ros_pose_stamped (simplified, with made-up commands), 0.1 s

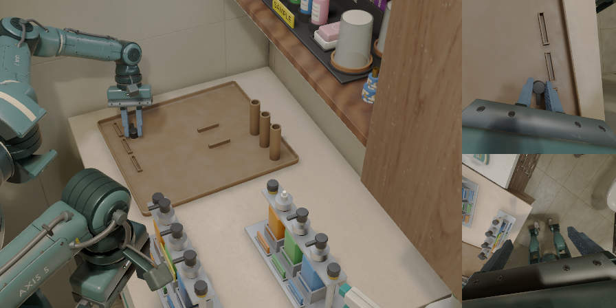R 416 -9 353, 0 0 -100, 0 -100 0, 110. L 10 644 23, 16 -33 -93, -90 -44 1, 23. Base. Camera 750 -380 1063, -30 67 -67, 92 39 -2
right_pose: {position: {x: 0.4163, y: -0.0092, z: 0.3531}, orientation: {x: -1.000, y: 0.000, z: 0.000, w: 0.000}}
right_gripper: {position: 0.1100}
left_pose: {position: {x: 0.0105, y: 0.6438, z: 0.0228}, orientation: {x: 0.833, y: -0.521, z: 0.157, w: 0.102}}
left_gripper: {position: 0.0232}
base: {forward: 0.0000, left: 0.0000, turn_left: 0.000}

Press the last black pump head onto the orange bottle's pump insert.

left_pose: {position: {x: 0.0105, y: 0.6437, z: 0.0229}, orientation: {x: 0.833, y: -0.521, z: 0.157, w: 0.101}}
left_gripper: {position: 0.0140}
